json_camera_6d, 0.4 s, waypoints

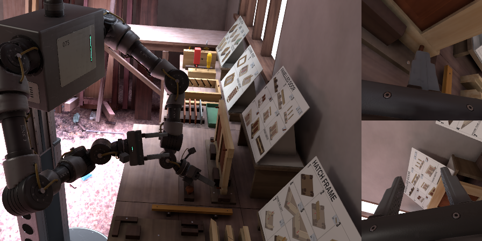R -52 80 1242, 99 -9 10, 9 99 4, 56. L 126 258 1537, 87 49 9, 16 -12 -98, 0. Base. Camera 1015, 7 -87 -49
{"right": {"position": [-0.052, 0.080, 1.242], "rotation": [0.104, 0.035, -0.994, 0.090, 0.995, 0.044], "gripper": 0.056}, "left": {"position": [0.126, 0.258, 1.537], "rotation": [0.470, -0.864, 0.182, 0.164, -0.117, -0.979], "gripper": 0.000}, "base": [0.000, 0.000, 0.000]}

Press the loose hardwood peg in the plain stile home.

{"right": {"position": [-0.053, 0.080, 1.242], "rotation": [0.103, 0.035, -0.994, 0.090, 0.995, 0.044], "gripper": 0.056}, "left": {"position": [0.141, 0.269, 1.540], "rotation": [0.469, -0.864, 0.180, 0.163, -0.115, -0.980], "gripper": 0.000}, "base": [0.000, 0.000, 0.000]}
